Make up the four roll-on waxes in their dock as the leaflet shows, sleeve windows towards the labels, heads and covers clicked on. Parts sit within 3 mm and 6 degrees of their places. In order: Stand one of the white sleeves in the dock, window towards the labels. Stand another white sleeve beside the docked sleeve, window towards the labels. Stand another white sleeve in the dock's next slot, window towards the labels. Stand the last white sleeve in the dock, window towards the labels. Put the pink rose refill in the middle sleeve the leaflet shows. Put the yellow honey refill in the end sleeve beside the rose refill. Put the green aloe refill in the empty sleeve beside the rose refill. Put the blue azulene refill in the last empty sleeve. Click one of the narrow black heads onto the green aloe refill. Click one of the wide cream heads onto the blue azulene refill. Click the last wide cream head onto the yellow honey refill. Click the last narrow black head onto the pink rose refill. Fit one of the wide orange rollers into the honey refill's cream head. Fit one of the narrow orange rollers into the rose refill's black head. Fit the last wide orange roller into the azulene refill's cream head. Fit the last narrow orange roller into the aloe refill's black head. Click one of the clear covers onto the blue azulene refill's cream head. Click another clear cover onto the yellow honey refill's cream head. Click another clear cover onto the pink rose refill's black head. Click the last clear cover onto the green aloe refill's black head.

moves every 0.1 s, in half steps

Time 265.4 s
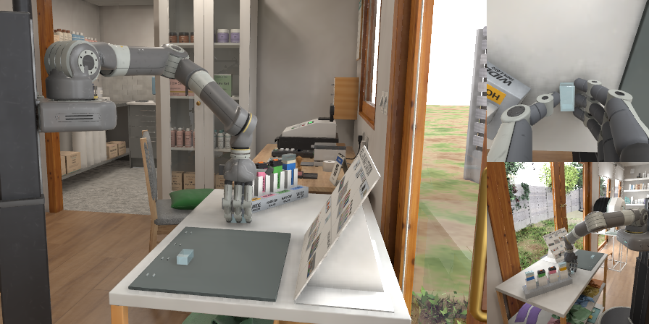C510 R495605609500600497488497401023t500476675i530519678m500522678r470522678e435488673

R500496500t500521492m500489496r500489496
R500480500i500488496m500488496r500488496
R500462500e489478507
R500454500
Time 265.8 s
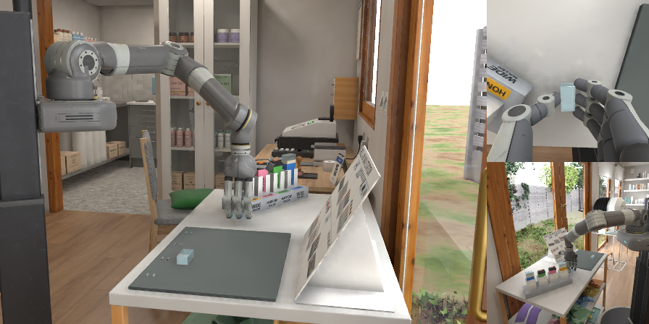C510 R495600609500600497488497401022t500477675i530519678m500521678r470521678e434485674

R498458499
R501474498
R500494500
hold
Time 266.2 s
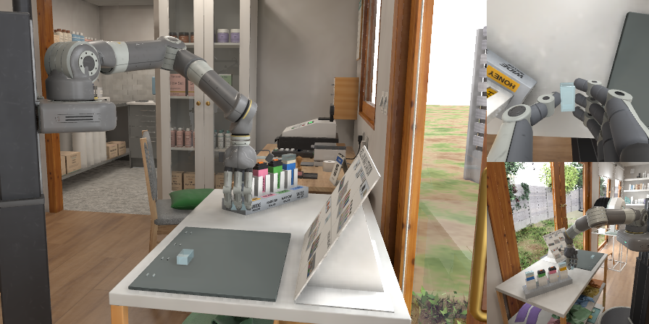C510 R495595609500600497487497401021t500477675i530519678m500521678r470521678e433481674

R500500500
R500496500
R502476501500498500500
R502450507498494499500
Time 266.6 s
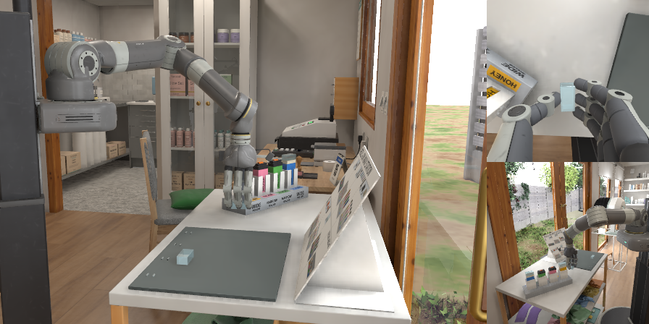C510 R495593609500600497488497401021t500477675i530519678m500521678r470521678e433480674

R506420521496480499500
R510400538493466499500e452436517
R520400559491458498500e439440522
R525414579491454498500e438452520
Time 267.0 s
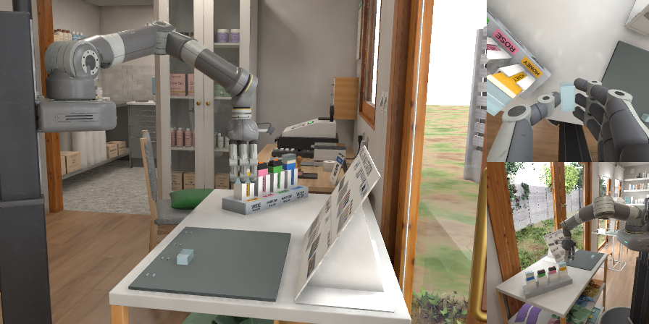C510 R498573617503600493510492401021t500477675i530519678m500521678r470521678e423466677

R532430595490452499500e442468519
R534444605489452501500e449480517
R536458612489452501500e461492514
R537468613489452501500e471502512
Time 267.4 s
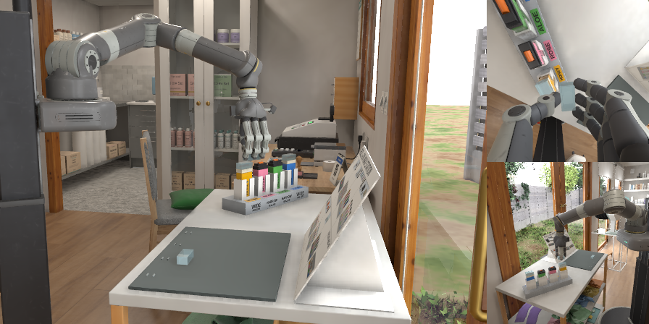C510 R505560639507599487545485412022t500477675i530518678m500522678r470520677e412461681

R536486612490458502500t500518493i500491497m500489496r500491497e484512510
R534504608492464501500t500520492i500490496m500488495r500490496e495522509
R524524573494478500500e503530508
R511536536499490502500t500518493i500491497m500489496r500491497e505530507
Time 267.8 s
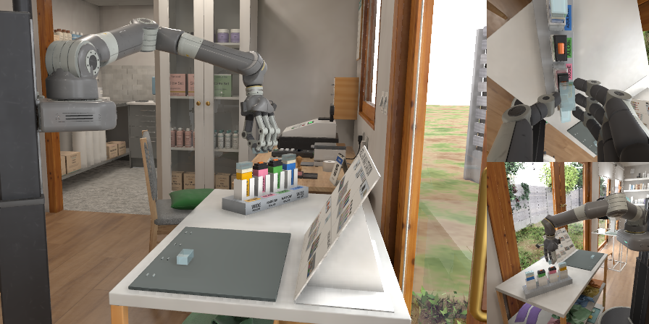C510 R512560661510598481567479428022t500477675i530518677m500522677r470520677e410466683

R504526511t500520492i500490496m500488496r500490497e506516502
hold
Rt500518493i500491497m500489496r500491497
R498500499501500498500t500513496i500493498m500491498r500494498
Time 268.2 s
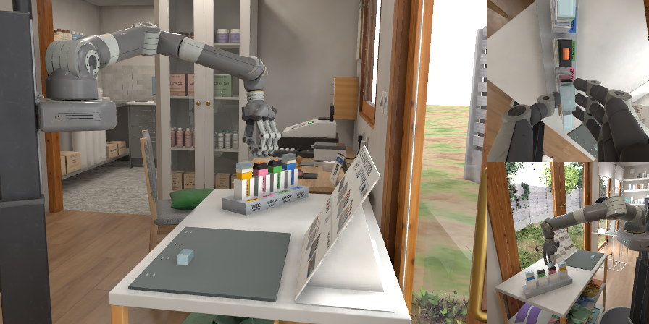C510 R512563662510598482568480429022t500477675i530518677m500522677r470520677e411468683

hold
Rm500491497
R501500498500502500500
R500508497500510503500
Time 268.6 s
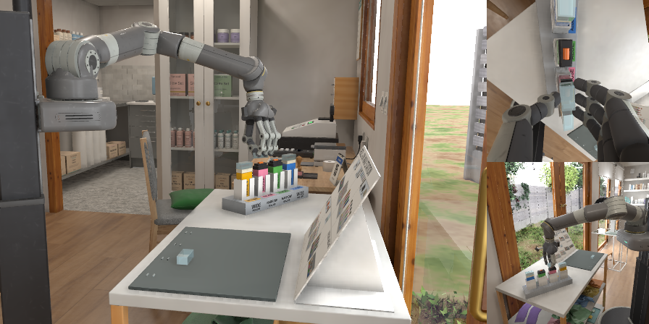C510 R512563662510598482567480429022t500476675i530518678m500522678r470521677e411468683

R498516496500516503500
R500518494500512503500
R498514496
R500508494
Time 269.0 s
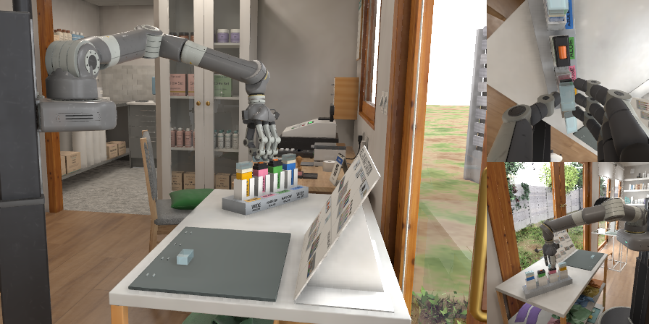C510 R512567661507598482562481424022t500476675i530518678m500522678r470521677e413471683

R501504490
R501504490507500501500
R501504493515500505500
R501504493519500506500t500515495r500493498
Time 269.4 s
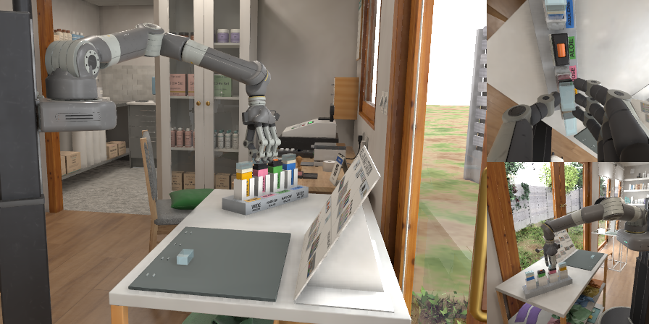C510 R512568660506599487562486423022t500476675i530518678m500522678r470521677e415469681

R502506494517500504500m500491497
R501508498510500503500t500517493i500492497m500489496r500492497
R499512502t500516494m500490497r500492498
R499512502t500514495i500493498m500491497r500494498
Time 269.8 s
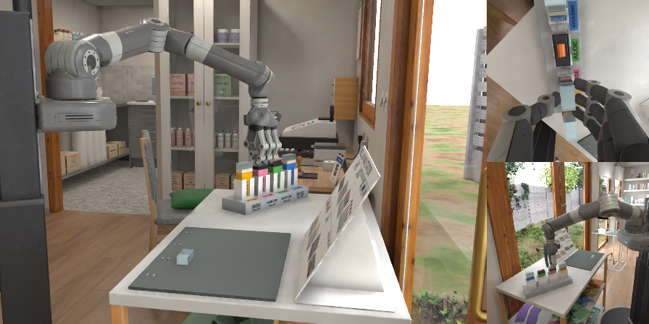C510 R512569660503600495563494422022t500477675i530518678m500522678r470521677e419466679

R500512500t500516495i500492498m500490497r500492498
Rt500518493i500491497m500489496r500491497
Rt500520492i500490496m500487495r500490496
R498506499m500487496r500490497
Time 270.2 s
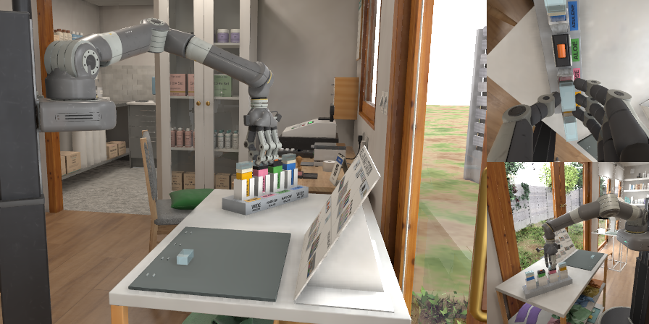C510 R512570660503600495562494422021t500477675i530518677m500522677r470520677e419466679

R498498499
R500488500e495502503
R500480500t500517493i500491497m500488496r500491497e493496502
R500484500t500513496i500493498m500491497r500494498
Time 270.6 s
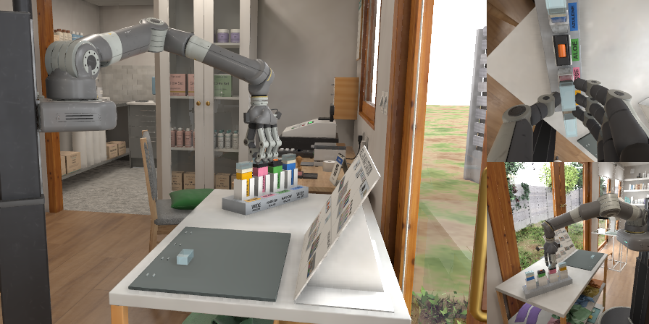C510 R512567660503600495563494422022t500477675i530518678m500522678r470521678e418465679

hold
R501498498
R500498500t500514495
hold
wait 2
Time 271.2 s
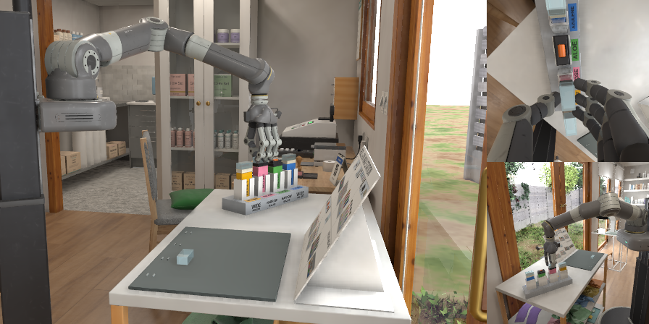C510 R512567660503600495563494422022t500477675i530518678m500522678r470521678e418465679

R500510500
R500520500t500510497i500495499m500493498r500495499
R500516500t500504499i500498499m500498499r500498499
Rt500499500i500501500m500501500r500501500
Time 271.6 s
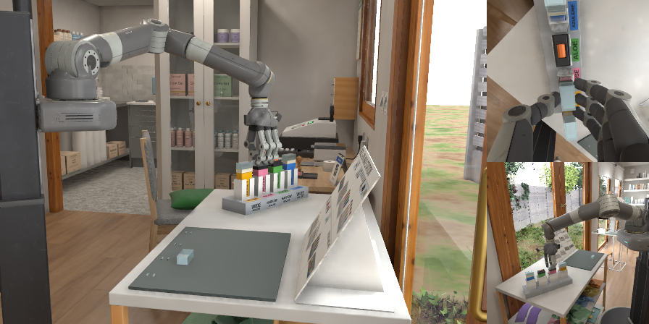C510 R512569660503600495562494422023t500476675i530519678m500522678r470521678e419466679

Rt500498500i500502500m500502500r500502500
Rt500497500i500503500m500503500r500503500
Rt500496500i500504500m500504500r500504500
Rt500494500i500508500m500505500r500507500
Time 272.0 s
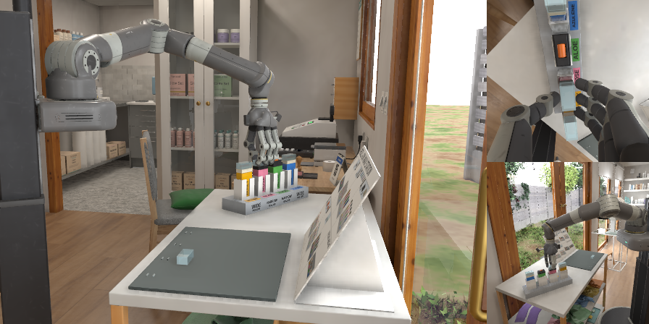C510 R512570660503600495562494422029t500473675i530522678m500525678r470524678e419466679

Rt500496500r500505500
Rm500502500
hold
Ri500501500
Rt500499500
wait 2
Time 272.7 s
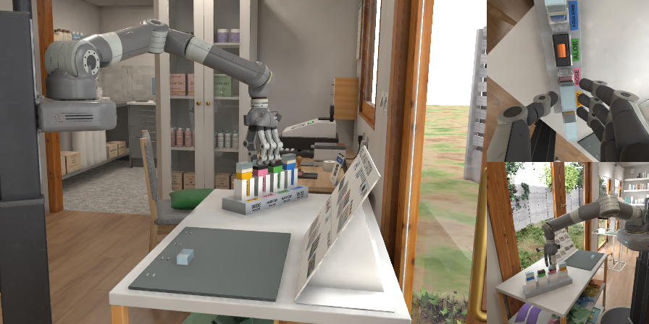C510 R512570660503600495563494422037t500469676i530529678m500529678r470529678e419466679

R500476497
R496454489t500498500i500502500m500502500r500502500
R484450454500498500500
R471460417500494500500i500502500
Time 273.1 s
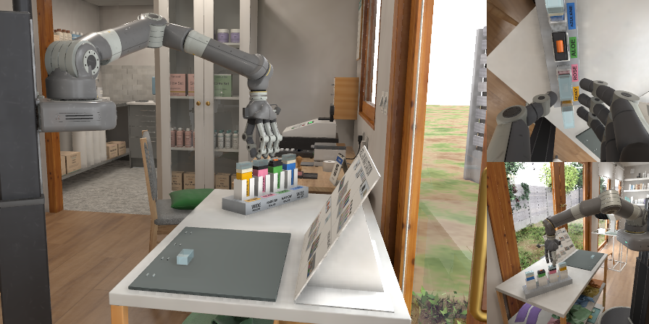C510 R511562655503600495563494423039t500468676i530530678m500530678r470530678e417460678

R465478396502488501500e498452480
R461498388500486503500
R460514384499484502500
R460520384499480502500
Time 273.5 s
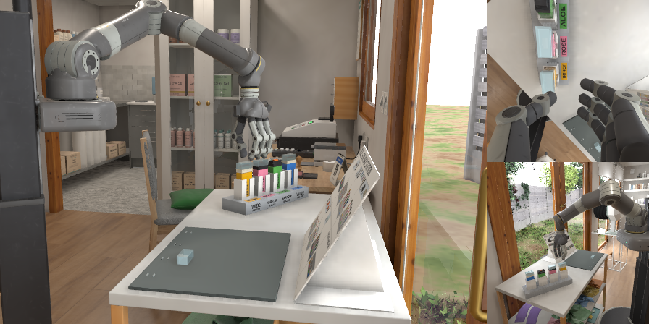C510 R502561631504600496571495430041t500467676i530531678m500531678r470531678e419450672

R460520387499480502500e534472463
R460524390500480503500e539476460
R461528388499480502500e547480454
R461528388500482500500e553482448
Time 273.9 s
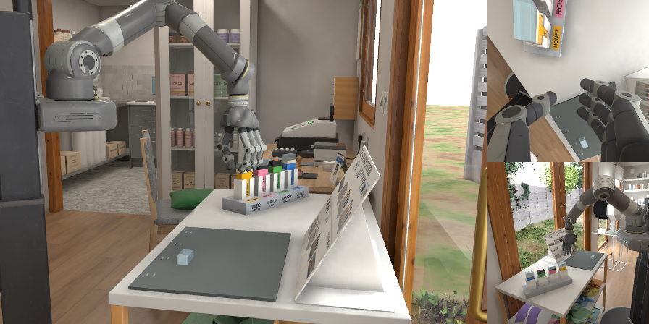C510 R493566606503600497581496442041t500467676i530531678m500531678r470531678e428444662

R460528387500482500500e556484440
R460530387499480502500e560488433
R460532390499480502500e562494427
R462532391500480500500e562498421
